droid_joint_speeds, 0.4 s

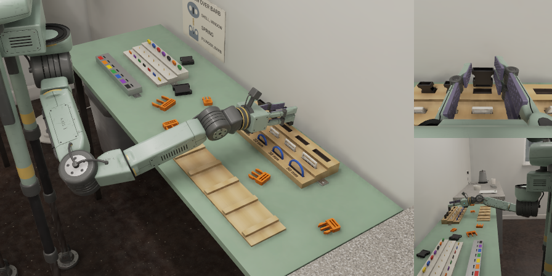R joints 88 68 -79 102 -90 26 -20, 853 -241 105, 94 30 -17, 30 -95 0, 40. Torso joints 583. Base. Camera 335 -1340 901, 20 77 -60, 97 -25 0

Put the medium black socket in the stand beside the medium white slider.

[0.01, -0.04, -0.03, 0.00, -0.01, -0.02, -0.03, 0.73, 0.000, 0.000, 0.000, 0.000]
